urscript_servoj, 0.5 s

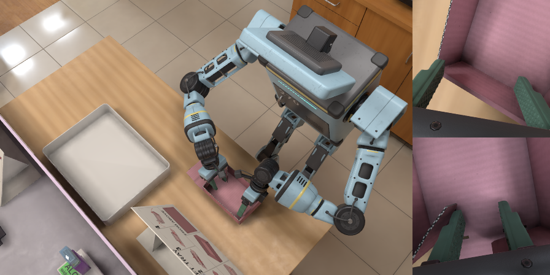R joints 71 29 -64 99 -114 80 -32, 464 -66 16, -1 35 -94, 100 3 0, 41. L joints 80 29 -79 115 -142 93 -3, 470 88 54, 42 0 -91, -90 -14 -41, 84. Torso joints 443. Base. Camera 916 399 1519, -32 -38 -87, -72 69 -3
servoj([1.2400, 0.5061, -1.1205, 1.7266, -1.9882, 1.3954, -0.5650]) # right
rq_move(159) # right
servoj([1.3951, 0.5039, -1.3729, 2.0059, -2.4786, 1.6191, -0.0437]) # left
rq_move(60) # left
set_torso([0.443])
set_base([0.000, 0.000, 0.0000])

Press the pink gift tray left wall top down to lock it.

servoj([1.2656, 0.5271, -1.1047, 1.7761, -1.9651, 1.4369, -0.5307]) # right
rq_move(157) # right
servoj([1.3797, 0.4813, -1.3370, 1.9905, -2.4486, 1.6490, 0.0300]) # left
rq_move(153) # left
set_base([0.000, 0.000, 0.0001])
